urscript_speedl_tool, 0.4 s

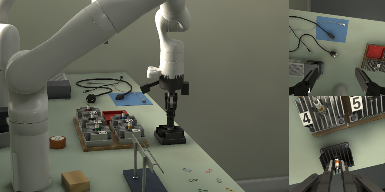R 87 442 1444, 0 100 0, 3 0 100, 18. L -163 251 1877, 0 100 0, 35 0 -94, 85. Camera 511, 0 25 97, 100 -1 0

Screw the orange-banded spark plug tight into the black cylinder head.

speedl(in_tool([-0.001, -0.001, 0.000, 0.02, 0.01, 0.92]), a=5) # right
rq_move(255) # right
speedl(in_tool([0.000, 0.000, 0.000, 0.00, 0.00, 0.00]), a=5) # left
rq_move(0) # left
